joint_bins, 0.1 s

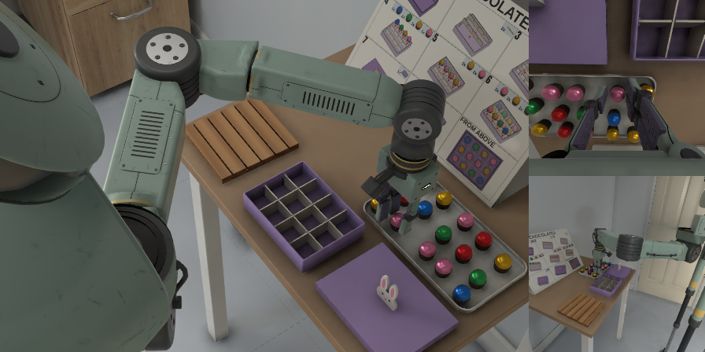R joints -57 97 94 106 84 84 131, 714 33 40, 0 0 -100, -1 100 0, 31. Torso joints 617. Base. Camera 99 -472 1054, 36 53 -76, 82 -57 0

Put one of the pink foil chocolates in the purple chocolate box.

128 128 128 128 128 128 128 51 128 128 128 128
